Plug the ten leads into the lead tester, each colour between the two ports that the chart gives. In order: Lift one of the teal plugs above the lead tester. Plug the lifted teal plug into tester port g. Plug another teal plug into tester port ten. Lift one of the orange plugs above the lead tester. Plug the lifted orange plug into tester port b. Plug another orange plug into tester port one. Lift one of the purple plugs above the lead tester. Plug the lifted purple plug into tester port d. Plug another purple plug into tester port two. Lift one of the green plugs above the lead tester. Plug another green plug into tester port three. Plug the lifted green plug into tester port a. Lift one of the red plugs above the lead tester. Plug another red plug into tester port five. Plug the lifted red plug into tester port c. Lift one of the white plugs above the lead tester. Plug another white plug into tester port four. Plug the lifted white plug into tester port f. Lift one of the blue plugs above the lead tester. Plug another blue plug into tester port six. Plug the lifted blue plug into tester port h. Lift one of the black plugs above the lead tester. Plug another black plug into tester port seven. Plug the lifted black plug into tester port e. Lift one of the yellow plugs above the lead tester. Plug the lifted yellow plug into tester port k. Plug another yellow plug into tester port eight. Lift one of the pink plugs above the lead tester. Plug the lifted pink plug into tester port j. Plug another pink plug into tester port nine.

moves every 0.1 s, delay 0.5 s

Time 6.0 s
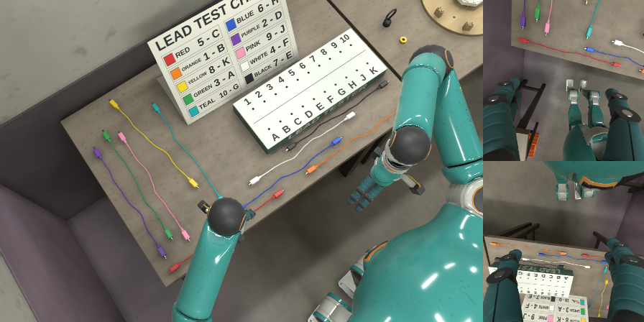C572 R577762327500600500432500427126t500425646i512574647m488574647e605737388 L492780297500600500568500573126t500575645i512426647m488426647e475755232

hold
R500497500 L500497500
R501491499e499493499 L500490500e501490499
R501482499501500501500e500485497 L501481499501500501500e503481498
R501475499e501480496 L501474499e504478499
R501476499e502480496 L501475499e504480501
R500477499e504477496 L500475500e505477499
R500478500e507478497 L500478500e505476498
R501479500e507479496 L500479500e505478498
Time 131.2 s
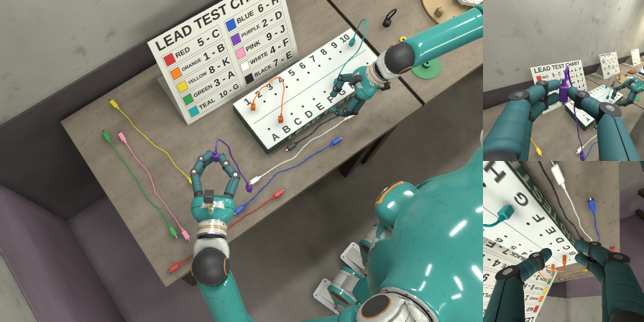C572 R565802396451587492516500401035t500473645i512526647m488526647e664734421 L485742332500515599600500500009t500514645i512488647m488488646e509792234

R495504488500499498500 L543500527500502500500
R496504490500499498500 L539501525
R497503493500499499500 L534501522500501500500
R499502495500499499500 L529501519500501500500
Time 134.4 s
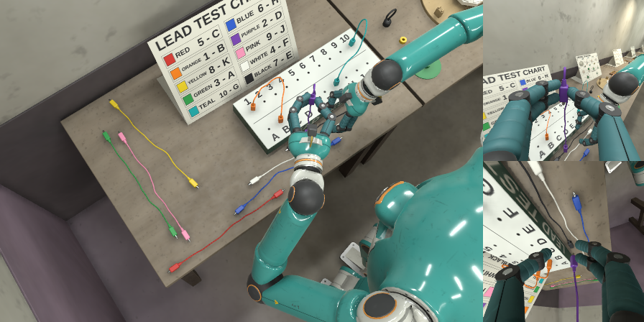C572 R561806386457590490521500402035t500473645i512526647m488526647e652741424 L538743367510514598599500490009t500514645i512488647m488488646e514796271

hold
hold
hold
hold
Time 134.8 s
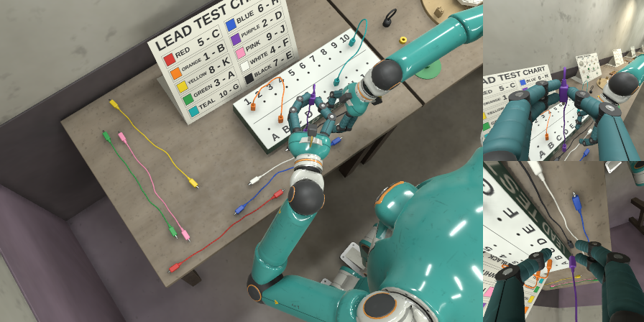C572 R561806386457590490521500402035t500473645i512526647m488526647e652741424 L538743367510514598599500490009t500514645i512488647m488488646e514796271

hold
hold
hold
hold
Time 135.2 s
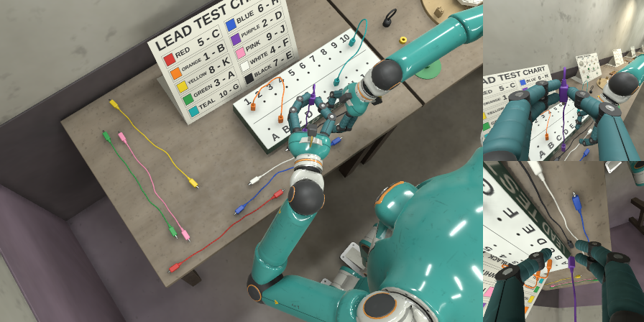C572 R561806386457590490521500402035t500473645i512526647m488526647e652741424 L538743367510514598599500490009t500514645i512488647m488488646e514796271

hold
hold
hold
hold
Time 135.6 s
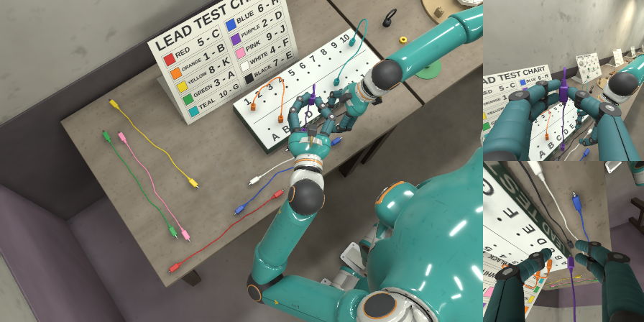C572 R561806386457590490521500402035t500473645i512526647m488526647e652741424 L538743367510514598599500490009t500514645i512488647m488488646e514796271

hold
hold
R498501499
R495503498500499499500
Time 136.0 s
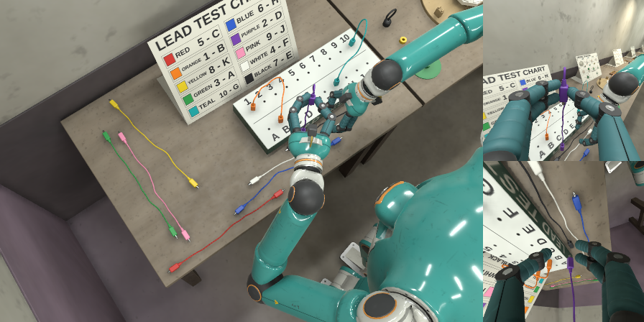C572 R561806386457590490521500402035t500473645i512526647m488526647e652741424 L538743367510514598599500490009t500514645i512488647m488488646e514796271

R490505496500498498500
R485506494499498497500t500501500i500499500m500499500
R482506492499497496500e473505500
R479506491499497497500t500504500i500496500m500496500
R478506492500498498500t500505499i500496499m500496499
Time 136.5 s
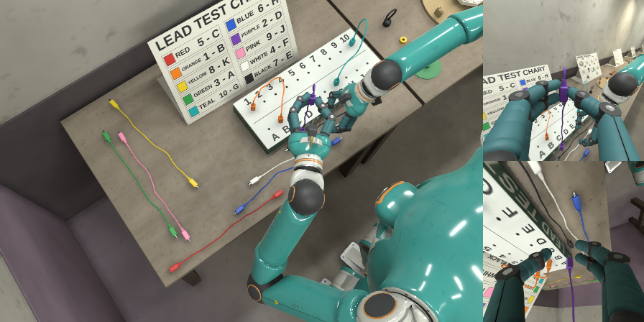C572 R560807385458590490521500402035t500473645i512526647m488526647e651741424 L538743367510514598599500490009t500514645i512488647m488488646e514795271

R478506493t500503500i500496500m500496500
R480502494t500504499i500496499m500496499
R484501495500500500500t500508498i500493498m500493498
R490500497t500501500i500499500m500499500
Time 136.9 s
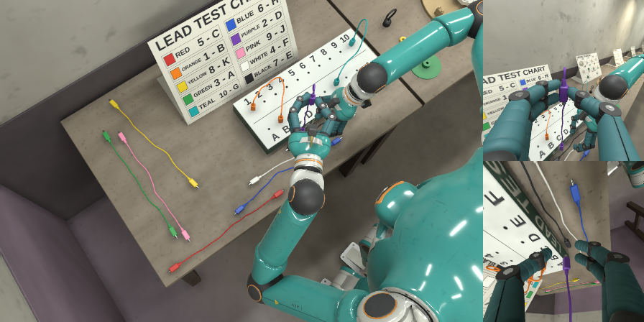C572 R554809382462592488525498403034t500474645i512525647m488525647e643744424 L538742367510514598599500490009t500514645i512488647m488488646e514795271

R494500499t500504499i500497499m500497499
R497500500t500497501i500502501m500503501
Rt500497501i500502501m500502501
hold
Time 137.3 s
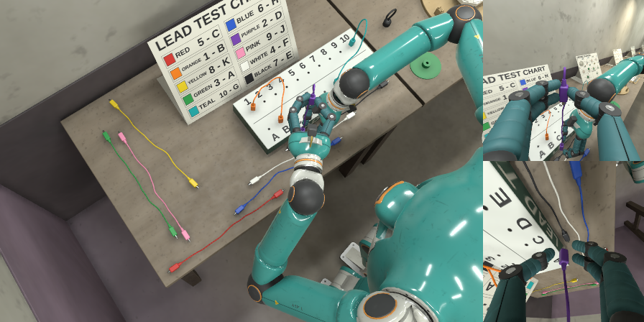C572 R546811379464592487526497404026t500478645i512521647m488521647e632747422 L538743367510514598599500490009t500514645i512488647m488488646e514795270

Rt500499501i500500501m500500501
hold
Rt500504500i500495500m500495500
Rt500505500i500494500m500494500
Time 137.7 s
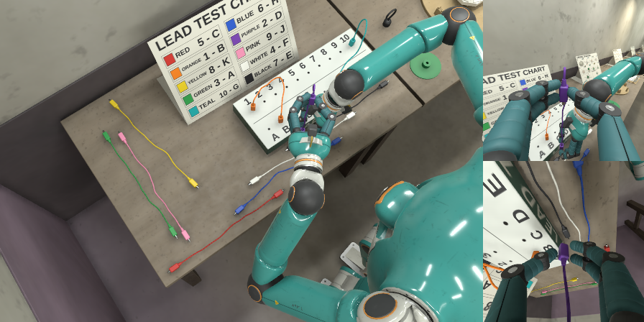C572 R542811379464592487526497404020t500481644i512518646m488518646e629748422 L538743367510514598599500490009t500514645i512488647m488488646e514795270

Rt500505500i500494500m500494500
Rt500505500i500494500m500494500
Rt500505500i500494500m500494500
Rt500505500i500494500m500494500
Rt500500499i500494500m500499499
Rt500505498i500496498m500494497
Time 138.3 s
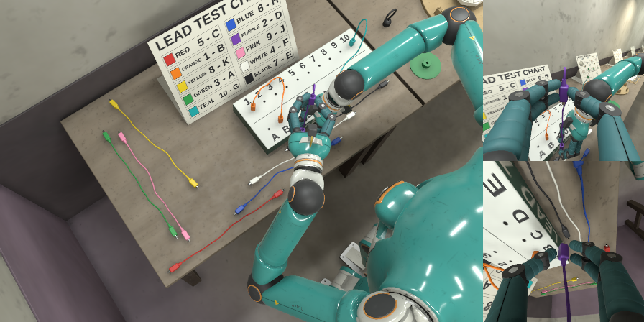C572 R542811379464592487526497404017t500482645i512516647m488516647e629748422 L538743367510514598599500490009t500514645i512488647m488488646e514795270

Rt500514494i500491495m500487494
Rt500522489i500487492m500482492
Rt500518492i500491496m500484494
Rt500515492i500494497m500484493
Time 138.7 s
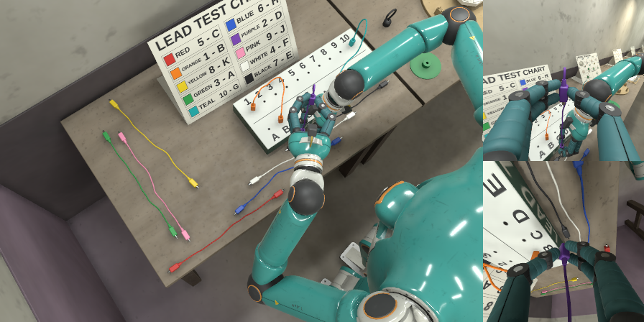C572 R542811379464592487526497404008t500486646i512510647m488512648e629748422 L538743367510514598599500490009t500514645i512488647m488488646e514795270

Rt500514493i500495498m500483493
Rm500482492
Lt500489495i500508497m500505498
hold
